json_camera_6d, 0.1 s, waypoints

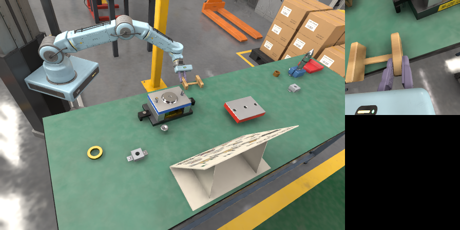R 57 -211 1197, 19 98 -10, -94 15 -30, 17. Camera 765, 13 -66 -74
{"arm": {"position": [0.057, -0.211, 1.197], "rotation": [0.275, -0.150, -0.950, -0.943, 0.153, -0.297], "gripper": 0.017}}

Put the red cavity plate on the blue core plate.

{"arm": {"position": [0.057, -0.211, 1.197], "rotation": [0.278, -0.148, -0.949, -0.941, 0.158, -0.300], "gripper": 0.027}}
